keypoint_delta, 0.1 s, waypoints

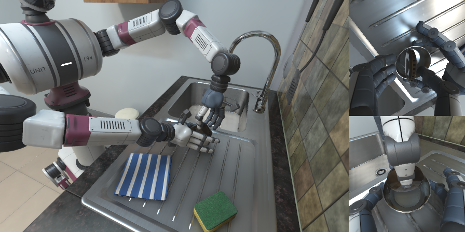R 103 433 486, 80 41 44, 48 0 -88, 77, tips 0 -49 145, 23 78 145, 0 46 147, -23 78 145. L 123 403 501, -19 97 -14, -78 -24 -58, 43, tips 0 31 145, 23 -30 146, 0 -29 146, -23 -30 147. Camera 1375, 0 58 81, 100 0 0

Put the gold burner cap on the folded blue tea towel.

R499499500508499488494499513t500529496i500501500m500456489r500501500 L490500493522509517502496502t500492500i500507500m500507500r500508500
